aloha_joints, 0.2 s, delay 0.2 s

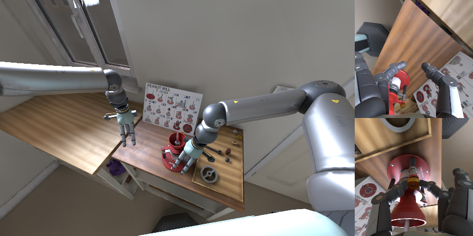R joints 94 40 -105 131 -67 -15 39, 415 -99 138, 16 20 -97, -76 65 1, 21, tips 0 -21 144, 23 86 141, 0 17 145, -23 86 142. L joints 114 26 -127 92 -63 20 -24, 582 186 185, 1 0 -100, 100 3 1, 32, tips 0 26 145, 23 -102 129, 0 -24 147, -23 -102 129. Torso joints 830. Base. Camera 138 -11 698, 70 -9 -71, -13 -99 0
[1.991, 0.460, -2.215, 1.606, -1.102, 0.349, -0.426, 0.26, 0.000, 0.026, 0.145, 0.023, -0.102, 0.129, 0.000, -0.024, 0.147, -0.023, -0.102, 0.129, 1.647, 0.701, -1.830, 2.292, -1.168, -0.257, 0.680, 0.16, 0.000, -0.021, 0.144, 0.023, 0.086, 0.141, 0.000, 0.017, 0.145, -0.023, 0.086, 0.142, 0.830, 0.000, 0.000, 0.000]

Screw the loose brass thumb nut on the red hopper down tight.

[1.987, 0.460, -2.216, 1.607, -1.099, 0.345, -0.425, 0.26, 0.000, 0.026, 0.145, 0.023, -0.102, 0.129, 0.000, -0.025, 0.147, -0.023, -0.103, 0.129, 1.643, 0.640, -1.831, 2.314, -1.236, -0.328, 1.056, 0.05, 0.000, 0.009, 0.128, 0.023, 0.078, 0.145, 0.000, -0.025, 0.119, -0.023, 0.080, 0.144, 0.832, 0.000, 0.000, 0.000]
